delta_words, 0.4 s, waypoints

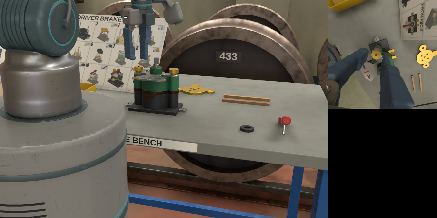R -66 231 1163, 1 100 0, 77 -1 63, 37. Camera 1251, 0 33 94, 100 -1 0

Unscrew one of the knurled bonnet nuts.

R right 1 down 33 near 2 tipaway 0
